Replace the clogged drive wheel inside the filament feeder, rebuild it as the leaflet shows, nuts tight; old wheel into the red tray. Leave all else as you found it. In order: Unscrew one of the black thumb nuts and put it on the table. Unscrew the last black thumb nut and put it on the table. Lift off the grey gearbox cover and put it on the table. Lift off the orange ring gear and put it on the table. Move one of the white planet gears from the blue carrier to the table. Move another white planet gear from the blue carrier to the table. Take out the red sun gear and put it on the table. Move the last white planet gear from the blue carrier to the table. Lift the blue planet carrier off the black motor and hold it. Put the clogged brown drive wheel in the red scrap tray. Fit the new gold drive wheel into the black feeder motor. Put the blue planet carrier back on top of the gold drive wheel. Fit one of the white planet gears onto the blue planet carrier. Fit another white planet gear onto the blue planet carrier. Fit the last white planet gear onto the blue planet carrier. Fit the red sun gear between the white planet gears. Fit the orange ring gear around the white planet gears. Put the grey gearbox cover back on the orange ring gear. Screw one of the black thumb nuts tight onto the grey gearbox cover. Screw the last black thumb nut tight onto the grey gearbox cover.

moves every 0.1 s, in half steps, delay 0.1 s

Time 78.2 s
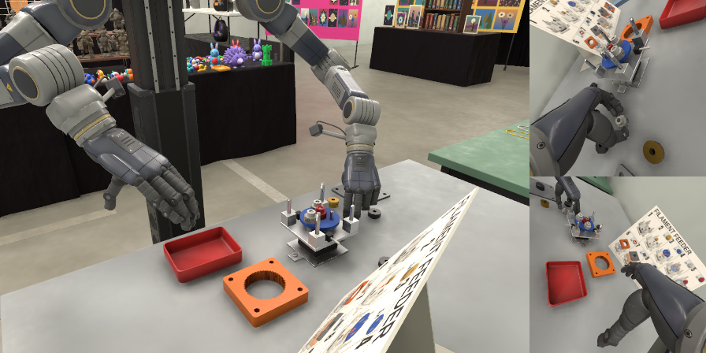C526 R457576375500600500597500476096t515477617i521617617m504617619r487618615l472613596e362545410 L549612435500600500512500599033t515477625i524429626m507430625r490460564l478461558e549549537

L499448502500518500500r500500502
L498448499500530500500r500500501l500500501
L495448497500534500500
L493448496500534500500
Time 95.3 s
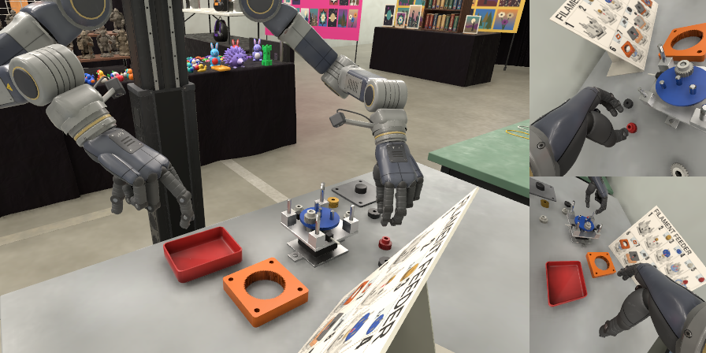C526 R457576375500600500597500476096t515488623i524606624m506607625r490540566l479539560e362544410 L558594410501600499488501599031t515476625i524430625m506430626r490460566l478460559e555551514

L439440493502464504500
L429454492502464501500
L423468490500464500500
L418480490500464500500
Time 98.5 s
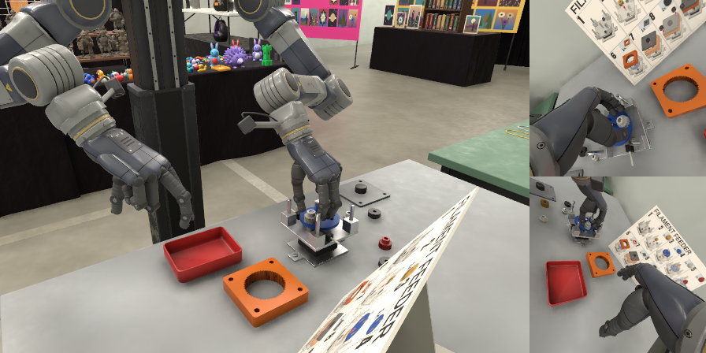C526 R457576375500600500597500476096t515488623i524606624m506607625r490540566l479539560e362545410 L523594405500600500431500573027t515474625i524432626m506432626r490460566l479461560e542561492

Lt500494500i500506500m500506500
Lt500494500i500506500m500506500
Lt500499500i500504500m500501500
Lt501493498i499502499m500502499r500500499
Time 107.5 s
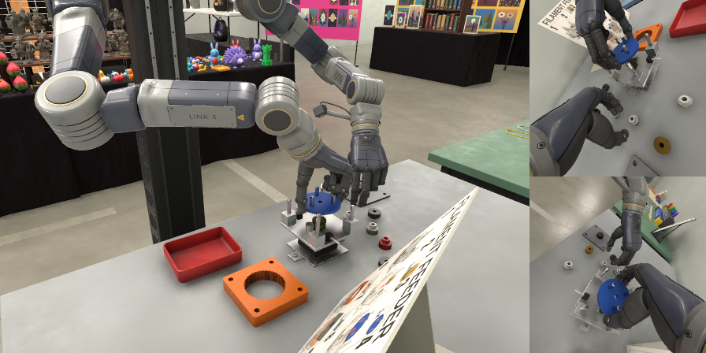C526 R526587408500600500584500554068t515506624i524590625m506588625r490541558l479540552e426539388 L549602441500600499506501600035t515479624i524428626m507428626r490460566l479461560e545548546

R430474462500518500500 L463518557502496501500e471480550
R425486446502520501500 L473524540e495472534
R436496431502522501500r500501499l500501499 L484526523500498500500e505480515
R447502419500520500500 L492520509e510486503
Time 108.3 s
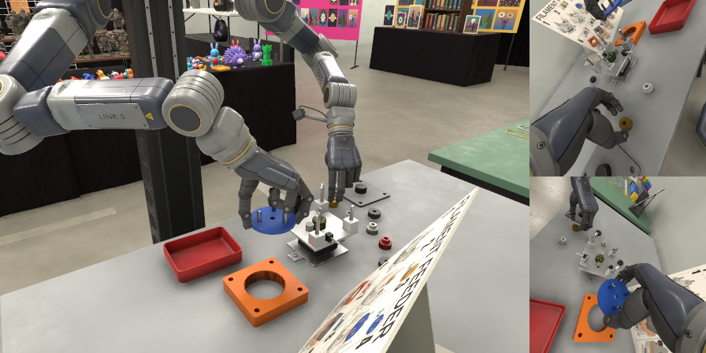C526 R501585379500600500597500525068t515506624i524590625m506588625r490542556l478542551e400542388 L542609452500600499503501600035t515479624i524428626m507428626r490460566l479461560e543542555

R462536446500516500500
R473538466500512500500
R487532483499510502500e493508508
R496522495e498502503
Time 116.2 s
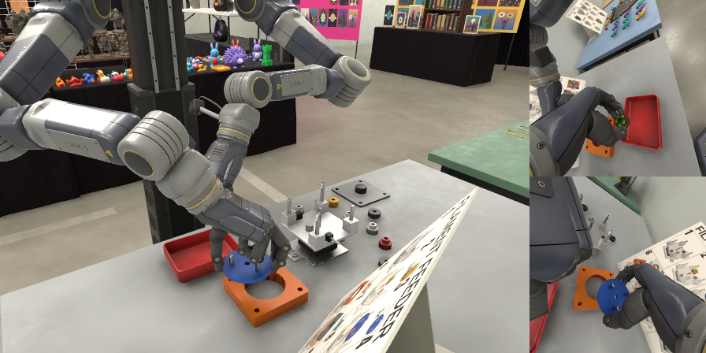C526 R494595368500600500599500512068t516505624i523590625m506588625r490543555l478542551e396545391 L474595400501600500554500584020t515472624i524436626m506438625r490458556l478458551e546547473

L487540499499522502500
Rt500519499 L495524501499512502500
L499510502
L501502503500502500500
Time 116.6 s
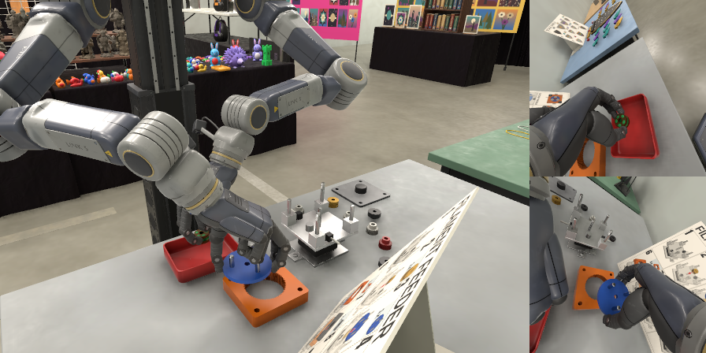C526 R494595368500600500599500512068t516505624i523590625m506588625r490543555l478542551e396545391 L470603399500600500565500576020t515472624i524436626m506438625r490458556l478458551e545548472

hold
hold
hold
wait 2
L500510500
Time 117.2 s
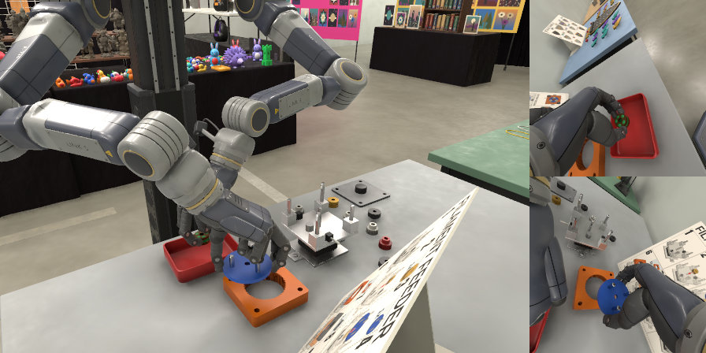C526 R494595368500600500599500512068t516505624i523590625m506588625r490543555l478542551e396545391 L471603399500600500565499576020t515472624i524436626m506438625r490458556l478458551e545548472

L501522498
L500532500
L501534503e495508501
L501530503e497506501
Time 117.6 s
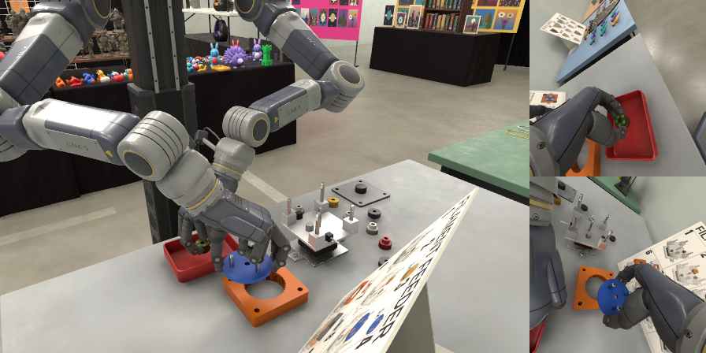C526 R494595368500600500599500512068t516505624i523590625m506588625r490543555l478542551e396545391 L471609399500600501565499576020t515472624i524436626m506438625r490458556l478458551e543550472

L499520502t500490497i499506498m500504498e496506502
L499512502t500497499i500502499m500501499e496504502
Lt500501500i500499500m500499500e499500502
L501500503t500502500i500498500m500498500
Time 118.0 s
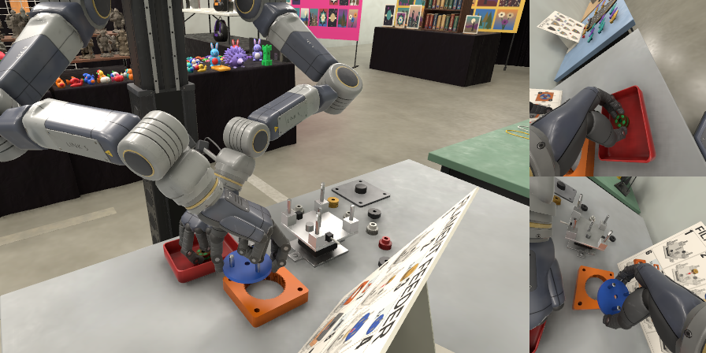C526 R494595368500600500599500512068t516505624i523590625m506588625r490543555l478542551e396545391 L471613399500600500565500576022t514474624i524436625m506437625r490458556l478458551e543551473

Lt500503500i500497500m500497500
Rt499519499i499491501 Lt500504500i500496500m500496500
Lt500502500i500496500m500496500r500500501
Lt501500500m500496500r500502503l500500503
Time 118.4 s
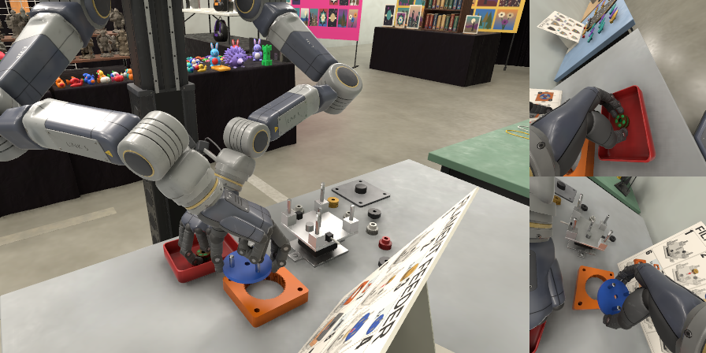C526 R494595368500600500599500512068t515505624i524590626m506588625r490543555l478542551e396545391 L471613399500600500565499576030t514477624i524431625m507433625r490458556l478458551e543551473

L499490502r500502506l501502505
L498478503r500501504l501503504
L500464504r500500503l501502504
L506452506500498500500t500502500i500498500m500498500r500500502l501501503
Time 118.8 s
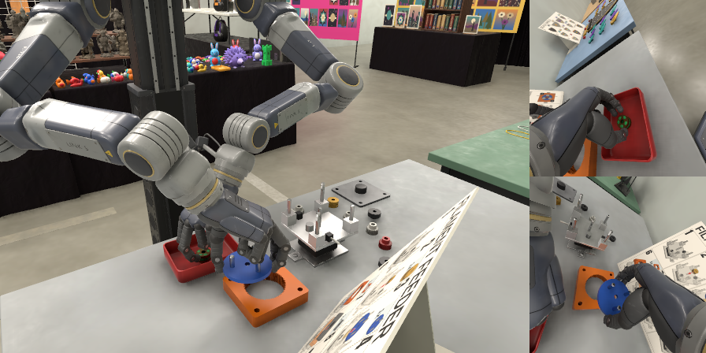C526 R494595368500600500599500512068t514506624i524590626m506588625r490543555l478542551e396545391 L471608399500600500566500576031t515476624i524430625m507430625r490459561l479461556e543550472

L527444522500490500500l500500502e529486521
L551442540500482500500r500500502l500500502e543490550
Rt502518499 L570456556499480502500r500500502e546498577
L582474565500478500500r500500502e542502595
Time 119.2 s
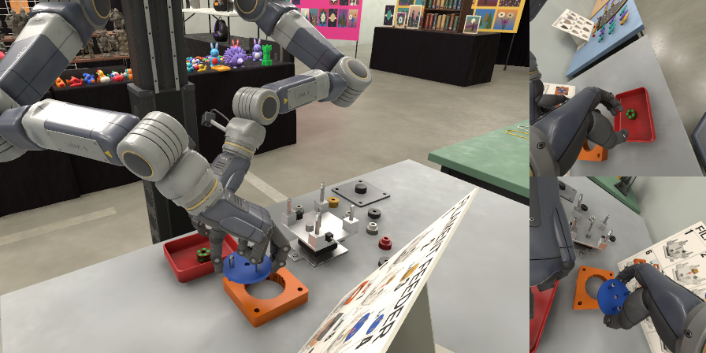C526 R494595368500600500599500512068t514506624i524590626m506588625r490543555l478542551e396545391 L481597406500600499557501582035t515478624i524428625m507428625r490460564l478461559e552548483

L585488569500478500500r500500502e535502605
L585494569500478500500e528496608
L585498569503478499500
L586500567503478499500
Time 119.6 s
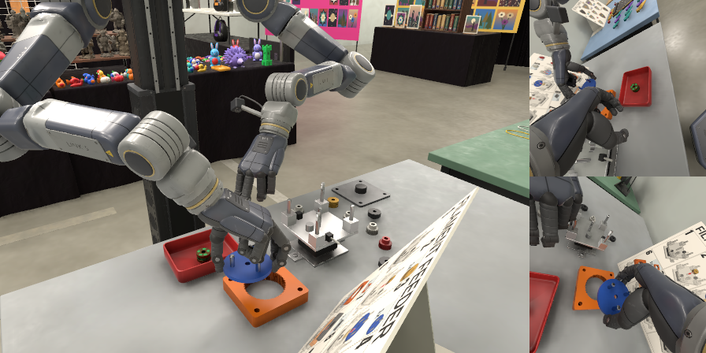C526 R494595368500600500599500512068t515505624i524590626m506588625r490543555l478542551e396545391 L500595421500600499541501591035t515478624i524428625m507428625r490460566l478461559e558547508

L586502567502480501500
L588506568500480500500
L586508567501478498500
L584510566503478499500e490456594
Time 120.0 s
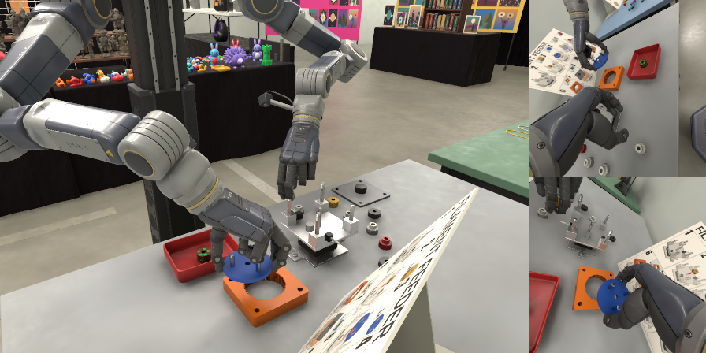C526 R494595368500600500599500512068t515505624i524590626m506588625r490543555l478542551e396545391 L519596435500600499526501597035t515478624i524428625m507428625r490460566l478461559e557542533

L584518566502478501500e485452586
L581524564500478500500
L570532556501480498500
L557540546501482498500
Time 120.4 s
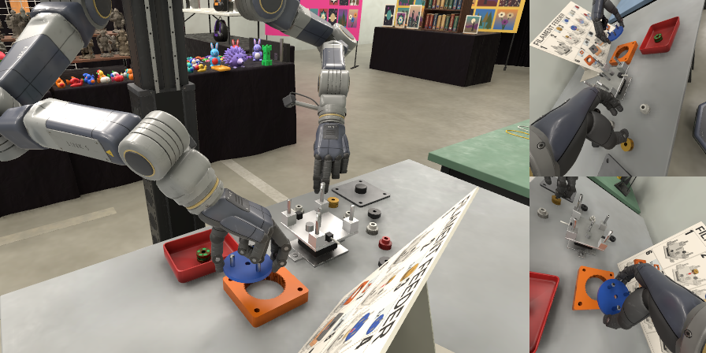C526 R494595368500600500599500512068t515505624i524590626m506588625r490543555l478542551e396545391 L537602449500600499510501600035t515478624i524428625m507428625r490460566l478461559e552533550

L536540530500488500500
L515532513500492500500
L502518504
L499506502
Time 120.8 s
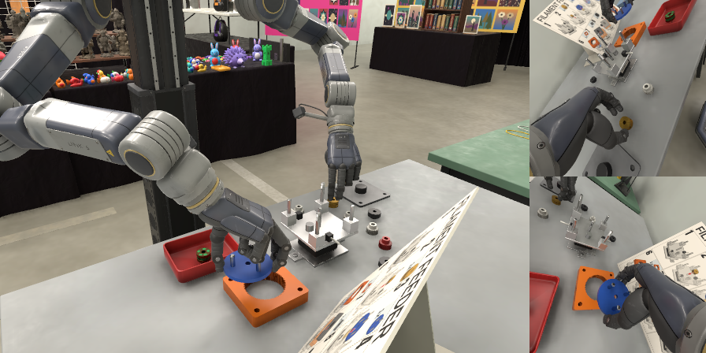C526 R494595368500600500599500512068t515505624i524590626m506588625r490543555l478542551e396545391 L542609453500600499503501600035t515478624i524428625m507428625r490460566l478461559e549534553

hold
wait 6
L498498499
hold
L497500501
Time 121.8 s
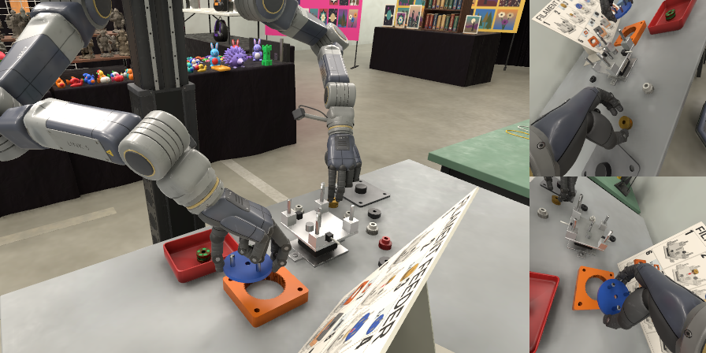C526 R494595368500600500599500512068t515505624i524590626m506588625r490543555l478542551e396545391 L542609453500600499503501600035t515478624i524428625m507428625r490460566l478461559e549534553

hold
hold
L500508500
L502518501
L502522501
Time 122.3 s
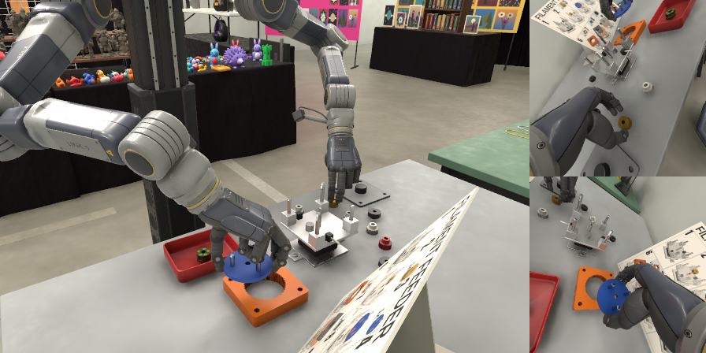C526 R494595368500600500599500512068t515505624i524590626m506588625r490543555l478542551e396545391 L542611453500600499503501600035t515478624i524428625m507428625r490460566l478461559e549535553

L500518500t500497500i500505500m500504500
L499512502t500496500m500505500
L499506502i500506500
L499502502502498501500t500497500i500506500m500505500
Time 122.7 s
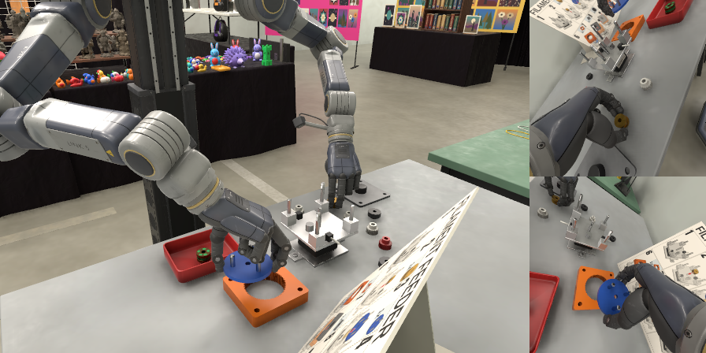C526 R494595368500600500599500512068t515505624i524590626m506588625r490543555l478542551e396545391 L543614453500600499503501600027t515475624i524433626m507433625r490460566l478461559e549537552

Lt500497500i500506500m500505500
Li500506500m500505500
Lt500502500i500501499m500502500
Lt501495499i499503499m500502499r500500499
Lt501489497i499505498m499503498r500500497l500500498
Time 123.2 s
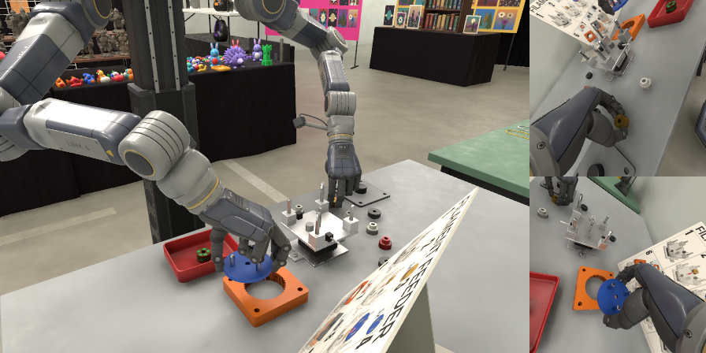C526 R494595368500600500599500512068t515505624i524590626m506588625r490543555l478542551e396545391 L543614452499600500502500600023t515475624i524437626m507437626r490460566l478461559e549537552

Lt502484496i499507498m499505497l501500497
L497496501t501486497r500500497
L497490501i499508498m500505498r500500497l501499497
L499480502498498499500
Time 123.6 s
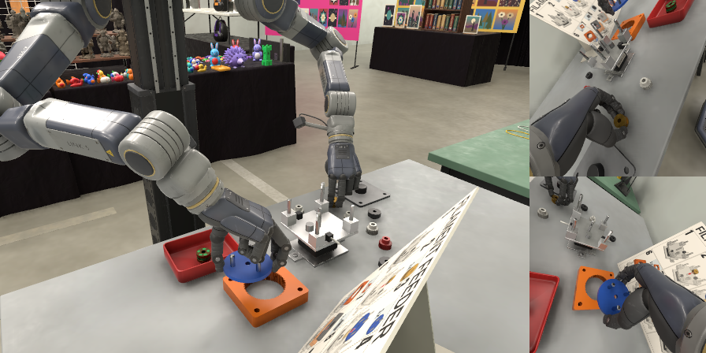C526 R494595368500600500599500512068t515505624i524590626m506588625r490543555l478542551e396545391 L542614453499600500502500600020t515473624i524438625m506437624r490460563l479461557e549537552

L498466499498496499500i498508498r500500497l500500498
L497438494500490500500r500499497l500500498
L492416486500486500500
Ri499491500m500491500 L488408472501484498500r500499497l500499498
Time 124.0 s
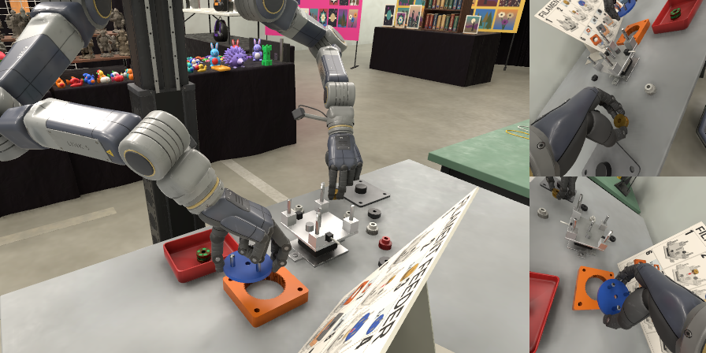C526 R494595368500600500599500512068t515505624i524590626m506588625r490543555l478542551e396545391 L542603451500600500497500600020t515473624i524438626m506437625r490459559l479460554e547536554

L484410456500482500500
L477422439500482500500
L474436425500482500500r500499499l500499499
L471452414500482500500e541532376
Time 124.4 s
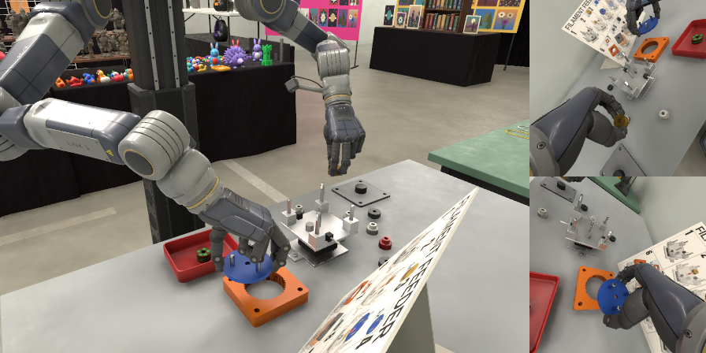C526 R494595368500600500599500512068t515505624i524590626m506588626r490543555l478542551e396545391 L538585440500600500483500599020t515473624i524438626m506437625r490459557l478459552e553543539

L467468408500482500500e535522366
L464482406500482500500e521518362
L465496409500482500500e507514370
L468518422498484499500
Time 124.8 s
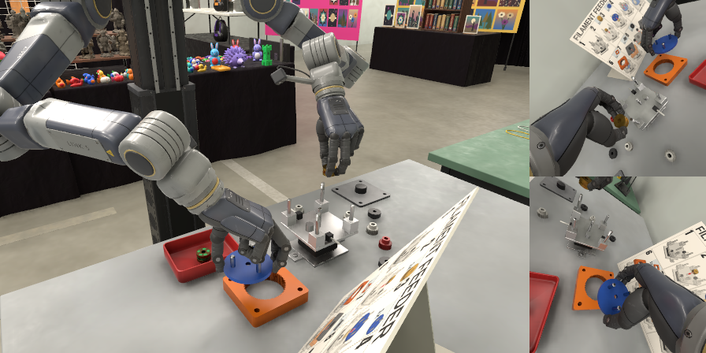C526 R494595368500600500599500512068t515505624i524590626m506588626r490543555l478542551e396545391 L532579420499600500469499595020t515473624i524438626m506437625r490458556l478458551e558547510

L478536441498486499500
L487540470498490499500
L494534490498494499500
L498518499
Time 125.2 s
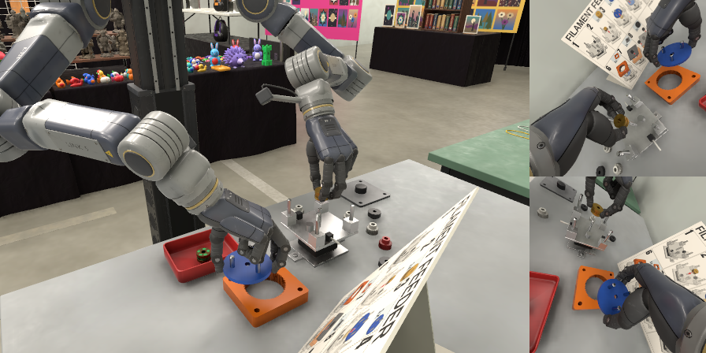C526 R494595368500600500599500512068t515505624i524590626m506588626r490543555l478542551e396545391 L528587409500600500460500592020t515473624i524438626m506437625r490458556l478458551e554552501

L499506502
hold
hold
hold
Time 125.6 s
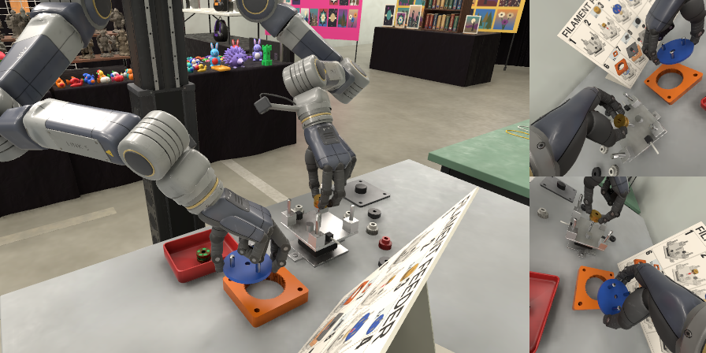C526 R494595368500600500599500512068t515505624i524590626m506588626r490543555l478542551e396545391 L528588408500600500460500592020t515473624i524438626m506437625r490458556l478458551e554552502

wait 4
L501498503
hold
hold
hold
L498502503498500503500
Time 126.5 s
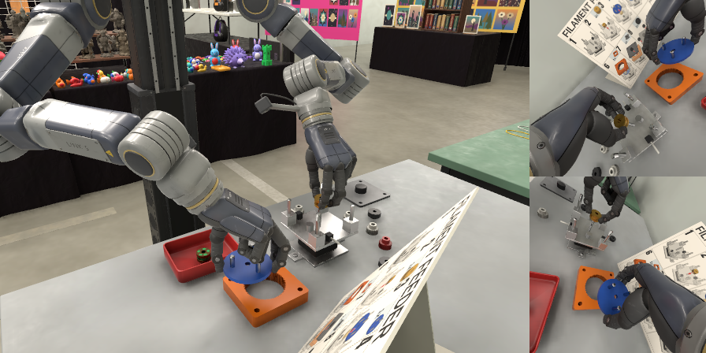C526 R494595368500600500599500512068t515505624i524590626m506588626r490543555l478542551e396545391 L528588408500600500460500592020t515473624i524438626m506437625r490458556l478458551e554552502

L498504503495500509500
L499504502496500507500
L499506502
L497508501m500504499r500499499
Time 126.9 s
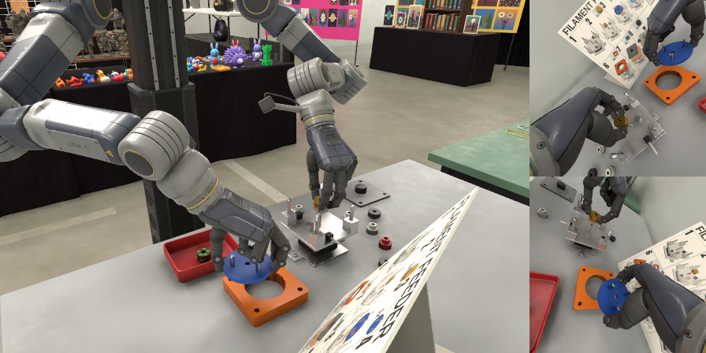C526 R494595368500600500599500512068t515505624i524590626m506588626r490543555l478542551e396545391 L528590408496600498460500592020t515473624i524438626m506437625r490458556l478458551e553553504

L499508502
L499514502e499498502
L499520502e498500503
L499522502
